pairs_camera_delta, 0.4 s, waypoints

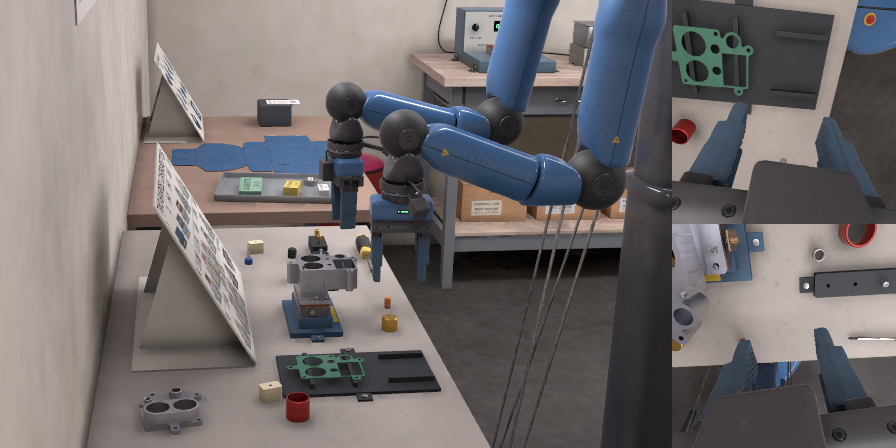R 14 -12 2022, -2 95 30, -26 -29 92, 50. L 99 76 1677, -2 95 30, 100 0 5, 60. Base. Camera 746, 2 -95 -30

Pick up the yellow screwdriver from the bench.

R: position x=+30 y=-20 z=+99 rotation rx=-0.8 ry=+45.4 rz=+14.1 | L: position x=+0 y=+1 z=+0 rotation rx=+0.1 ry=+0.1 rz=+0.3 | base forward=+0 left=-1 turn_left=+0.0
